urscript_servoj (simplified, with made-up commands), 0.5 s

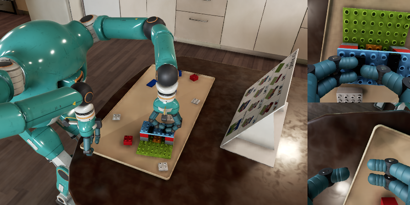R joints 123 82 -91 138 93 -76 -32, 375 -192 43, 1 -1 -100, -41 91 -1, 24, tips 0 -22 129, 12 20 131, -12 20 131. L joints 130 33 -90 70 -76 82 -102, 581 -18 66, 0 -1 -100, -97 -26 0, 3, tips 0 11 129, 12 -9 131, -12 -10 131. Torso joints 325. Base. Camera 832 -648 722, -34 71 -62, 90 43 0
right: servoj([2.1552, 1.4250, -1.5916, 2.4156, 1.6315, -1.3223, -0.5525])
right: rq_move(205)
right: set_thumb([0.000, -0.022, 0.129])
right: set_index([0.012, 0.020, 0.131])
right: set_middle([-0.012, 0.020, 0.131])
left: servoj([2.2617, 0.5845, -1.5738, 1.2207, -1.3202, 1.4290, -1.7863])
left: rq_move(249)
left: set_thumb([0.000, 0.011, 0.129])
left: set_index([0.012, -0.009, 0.131])
left: set_middle([-0.012, -0.010, 0.131])
set_torso([0.325])
set_base([0.000, 0.000, 0.0000])

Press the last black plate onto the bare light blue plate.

right: set_thumb([0.000, -0.021, 0.129])
right: set_index([0.012, 0.020, 0.130])
right: set_middle([-0.012, 0.020, 0.130])
left: servoj([2.2658, 0.5683, -1.5719, 1.2121, -1.3187, 1.4310, -1.7690])
left: rq_move(255)
left: set_thumb([0.000, 0.009, 0.128])
left: set_index([0.012, -0.007, 0.130])
left: set_middle([-0.012, -0.007, 0.129])
